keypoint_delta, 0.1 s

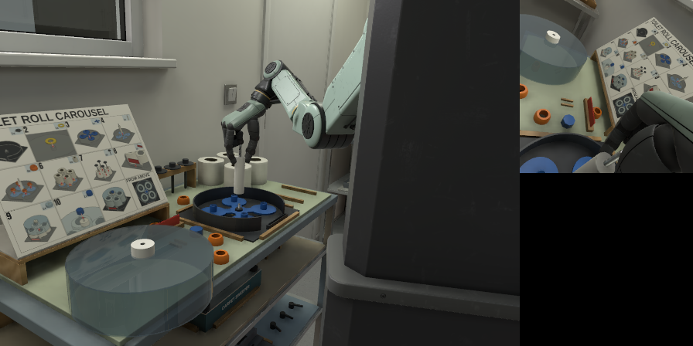R -45 272 1109, 0 100 -1, -90 0 -44, 12, tips 20 34 149, 22 76 150, 8 54 76, -13 51 67. Base. Camera 1342, 1 27 96, 100 -5 0

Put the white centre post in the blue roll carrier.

R500513521489500497512500504t502523493i503477492m500500500r500500500 B500500500
